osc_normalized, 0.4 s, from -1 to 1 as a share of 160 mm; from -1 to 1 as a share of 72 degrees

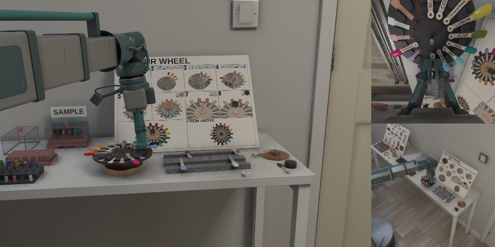R 652 -288 75, 0 -10 -99, 100 5 0, 6. Base. Camera -156 -327 323, 96 -9 -25, -9 -100 -1

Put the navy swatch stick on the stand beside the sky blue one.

[0.001, 0.000, -0.050, 0.000, 0.000, 0.000, 0.92, 0.000, 0.000, 0.000]
